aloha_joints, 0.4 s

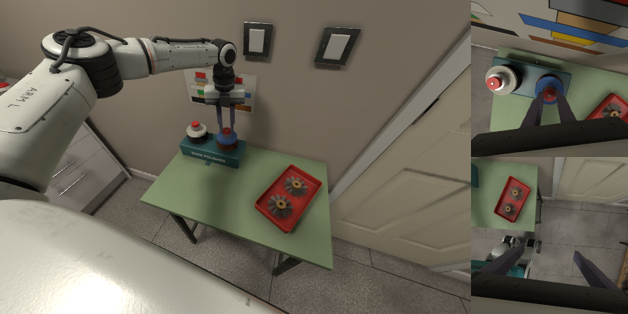R joints 142 67 -104 115 -56 112 -128, 320 -312 373, 0 0 -100, 0 -100 0, 128. L joints 101 30 -109 61 105 -83 53, 595 252 161, 0 0 -100, 42 -91 0, 30. Torso joints 339. Base. Head 22 48. Camera 143 30 547, 62 25 -74, 38 -93 0
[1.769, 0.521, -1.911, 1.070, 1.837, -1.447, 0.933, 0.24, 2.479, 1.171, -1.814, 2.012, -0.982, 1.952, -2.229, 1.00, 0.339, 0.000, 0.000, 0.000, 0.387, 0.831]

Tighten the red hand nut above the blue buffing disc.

[1.758, 0.523, -1.883, 1.064, 1.819, -1.461, 0.035, 0.00, 2.481, 1.168, -1.813, 2.007, -0.980, 1.955, -2.230, 1.00, 0.337, 0.000, 0.000, 0.000, 0.387, 0.830]
